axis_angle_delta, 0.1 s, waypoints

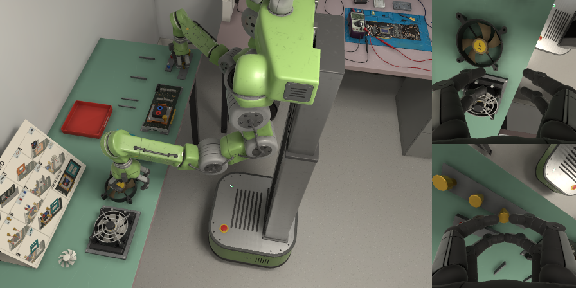R 457 -411 36, 6 3 -100, -53 85 0, 14, tips 18 -14 131, 18 15 131, -18 6 131, -18 -6 131. L 458 298 115, 0 0 -100, -97 -24 0, 61, tips 18 38 141, 18 -38 140, -18 -39 140, -18 39 140. Base. Camera 43 892 1295, 11 -57 -82, -98 -18 0

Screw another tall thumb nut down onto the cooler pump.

right position: 0.8 1.2 5.0; rotation: -0.01 0.00 1.00 9.6; gripper: 0.0; thumb: 0.0 0.4 -0.2; index: 0.0 -0.9 -0.5; middle: 0.0 -0.8 -0.5; ring: 0.0 0.8 -0.5
left position: 0.0 0.1 0.0; rotation: 0.01 0.11 -0.99 0.5; gripper: 6.1; thumb: 0.0 0.0 0.0; index: 0.0 0.0 0.0; middle: 0.0 0.0 0.0; ring: 0.0 0.0 0.0
